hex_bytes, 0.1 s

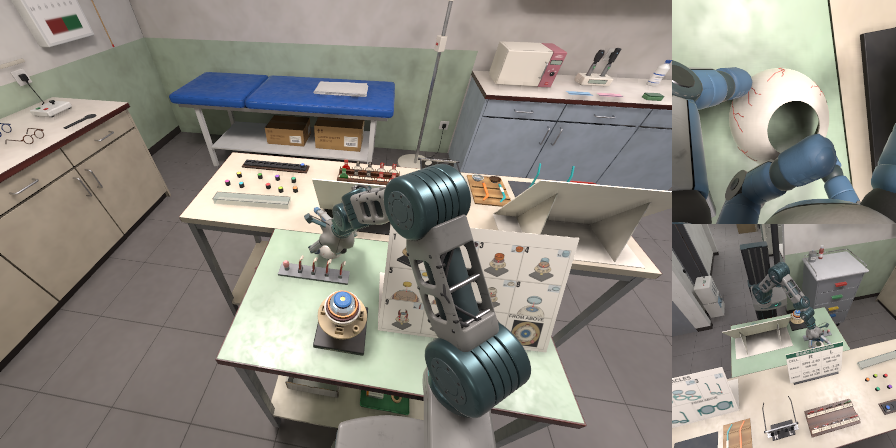R -16 700 625, -20 89 41, 89 0 45, 77, tips 0 -47 157, 126 0 136, 0 49 158, 24 0 99. Base. Camera 733, 0 69 72, 100 0 0

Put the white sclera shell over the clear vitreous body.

8017E36E981D8047C69CF800800800800800800800800800800800800800800800
